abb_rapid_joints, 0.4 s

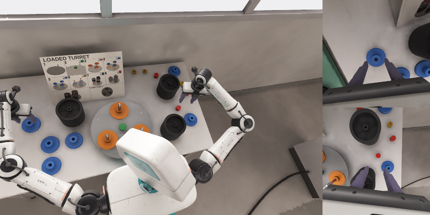R joints 116 61 -96 97 -75 106 -128, 440 -345 203, 0 0 -100, -25 -97 0, 57. L joints 102 54 -107 52 100 -88 -15, 544 514 74, 0 0 -100, -21 -98 0, 63. Torso joints 330. Base. Camera 32 146 1196, 35 -30 -89, -28 -94 20
T_ROB_R: MoveAbsJ [116.3,61.2,-95.7,97.2,-75.1,105.7,-128.4], vmax, fine, tool0;
T_ROB_R: g_MoveTo 56.5;
T_ROB_L: MoveAbsJ [101.7,53.9,-107.1,52.2,100.3,-88.2,-14.9], vmax, fine, tool0;
T_ROB_L: g_MoveTo 63.1;
Set_torso [329.9];
Set_base [0.0,0.0,0.0];

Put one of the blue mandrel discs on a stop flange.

T_ROB_L: MoveAbsJ [97.8,53.5,-106.5,51.7,100.1,-84.8,-14.9], vmax, fine, tool0;
Set_base [0.3,0.0,0.0];
